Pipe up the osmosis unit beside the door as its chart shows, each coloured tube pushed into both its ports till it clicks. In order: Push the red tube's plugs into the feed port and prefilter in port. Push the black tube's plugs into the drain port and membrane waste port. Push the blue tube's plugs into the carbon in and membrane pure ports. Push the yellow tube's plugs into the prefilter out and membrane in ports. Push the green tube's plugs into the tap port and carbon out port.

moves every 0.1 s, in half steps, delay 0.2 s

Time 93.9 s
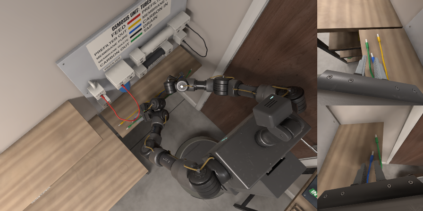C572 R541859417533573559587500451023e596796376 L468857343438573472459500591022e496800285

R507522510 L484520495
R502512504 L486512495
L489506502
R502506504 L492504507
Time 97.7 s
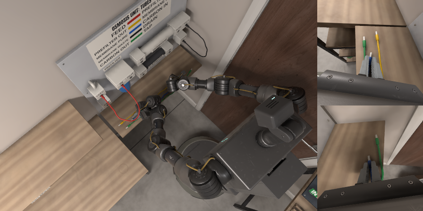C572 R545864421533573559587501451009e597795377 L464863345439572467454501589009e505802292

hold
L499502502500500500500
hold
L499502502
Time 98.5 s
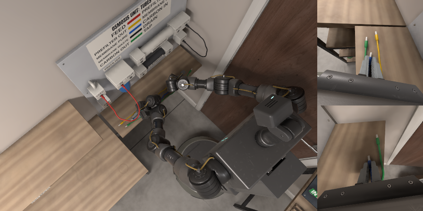C572 R544864422533573559587500451009e597795377 L464863346439572467454502589009e504802293

hold
hold
L499502502500500500515
hold
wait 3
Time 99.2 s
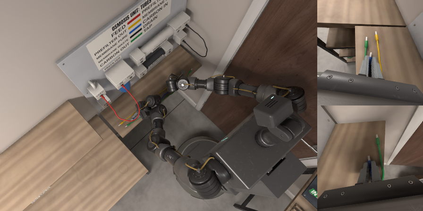C572 R544864422533573559587500451009e597795377 L464863346439572467454502589012e504802293

hold
hold
L502502504503500500500
L506496505504502498500
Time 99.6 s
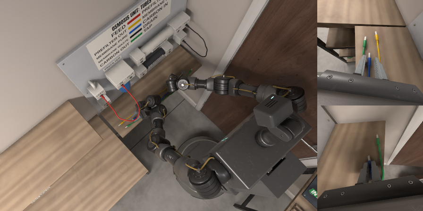C572 R544864422533573559587500451009e597795377 L464863346439572467454502589024e504802293

R500506503 L513484502
L519472492
L521468476
L519472462
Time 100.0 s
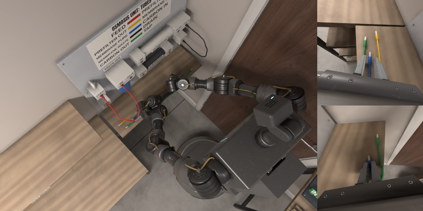C572 R544864422533573559587500451009e597795377 L466861346439573469455500589024e503802291

L515480464
L509488474
hold
L501498498
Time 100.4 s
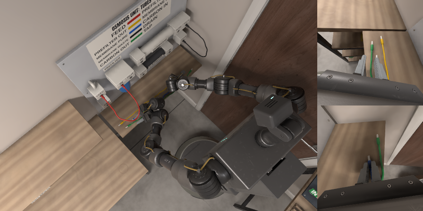C572 R544864422533573559587500451009e597795377 L469855339439573469455500589024e495800284

hold
hold
hold
hold
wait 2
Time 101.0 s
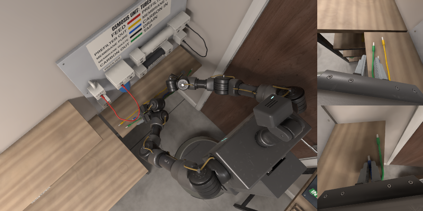C572 R544864422533573559587500451009e597795377 L470855338440573469455500589024e494800283

hold
L500502503
L499504504
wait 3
L504500508
L509500514
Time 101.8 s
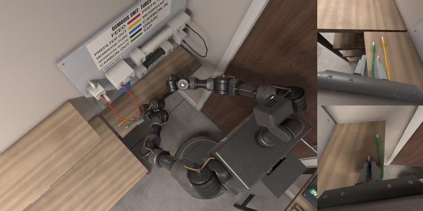C572 R544864422533573559587500451009e597795377 L469855338440573469455500589024e494800283

L515500524
L517500528
L515500526
L512500521
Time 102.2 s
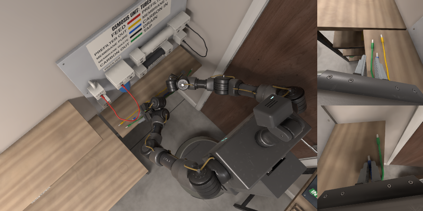C572 R544864422533573559587500451009e597795377 L472855341440573469455500589024e496800286

L506502512
hold
hold
hold
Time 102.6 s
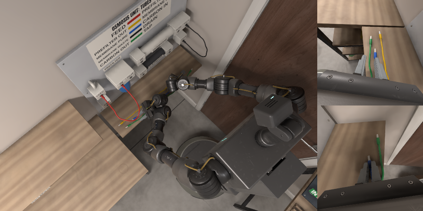C572 R544864422533573559587500451009e597795377 L474855345440573469455500589024e499800289

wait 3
L480504497500500500476
L456510492
L434516485
L425520484499500502500
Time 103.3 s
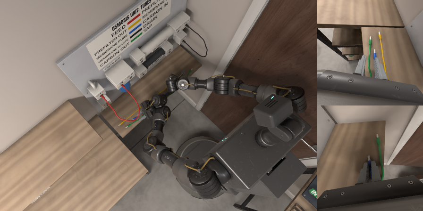C572 R544864422533573559587500451009e597795377 L471856344439573469455500589018e499800289

L435526484
L457530488
L476528492
L485524496502500501510
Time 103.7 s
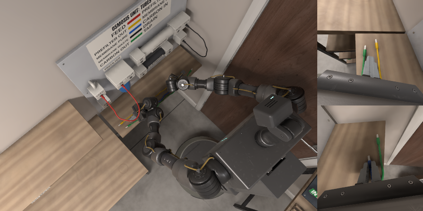C572 R544864422533573559587500451009e597795377 L458860341439573468454501589000e498801286

L494516498502500501508
hold
L499502502
L499502502500500500510
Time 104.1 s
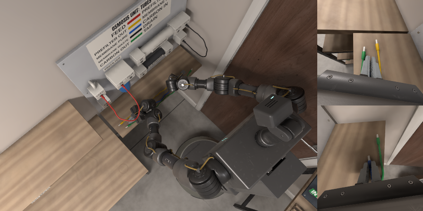C572 R544864422533573559587500451009e597795377 L456864340439573469454500589006e500803286

hold
hold
hold
L500500500500500500506
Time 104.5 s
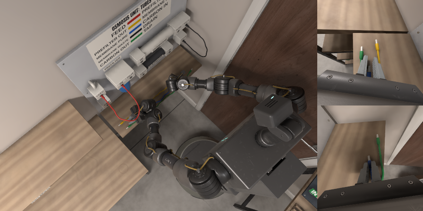C572 R544864422533573559587500451009e597795377 L456864340439573469454500589016e500803286

L503502502
L508502509
L516502515
L526502522
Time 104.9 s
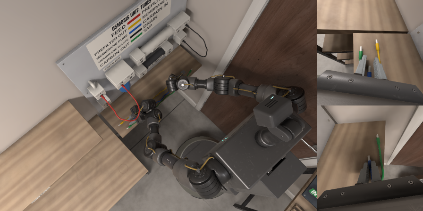C572 R544864422533573559587500451009e597795377 L456864340439573469454500589022e500803286

L529502524
L530502523e519500524
L529502522
L526502519
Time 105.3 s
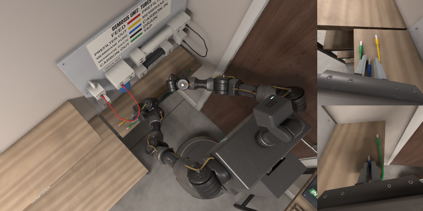C572 R544864422533573559587500451009e597795377 L460864343439572469454500589022e502803289

L518504516
L508506509
L504506505501500498478
hold
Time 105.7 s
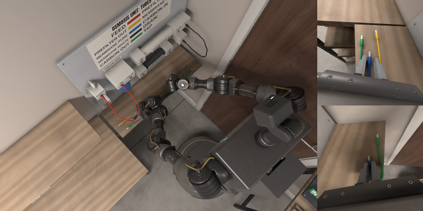C572 R544864422533573559587500451009e597796377 L464864346438572469454500589022e505803292

hold
hold
hold
hold
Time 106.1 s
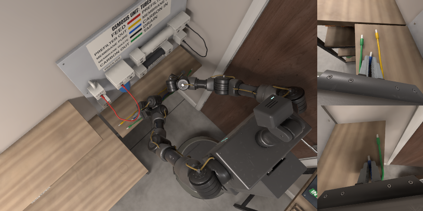C572 R544864422533573559587501451009e597795377 L465864346438572469454500589009e505803293

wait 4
L499502502500500500500
hold
hold
hold
L499500502
hold
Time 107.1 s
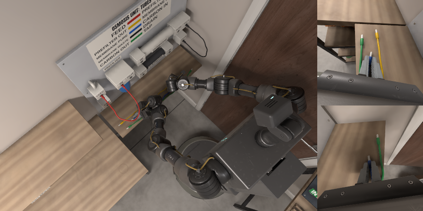C572 R544864422533573559587501451009e597796377 L465864346438572468454500589009e505803293

hold
hold
L499502502500500500511
hold
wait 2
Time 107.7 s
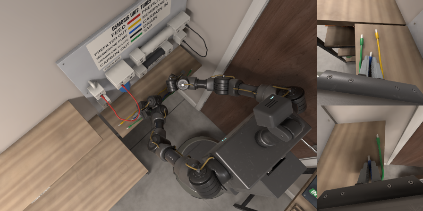C572 R544864422533573559587500451009e597796377 L465864346438572469454500589009e505803293

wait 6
L500504503
L502506504500500497480
hold
hold
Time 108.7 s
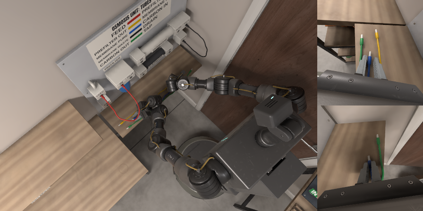C572 R544864422533573559587501451009e597796377 L465864346438572469454500589020e505803293

hold
hold
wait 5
R500498503 L502496501
R499484504500498500500 L500484503501502498500
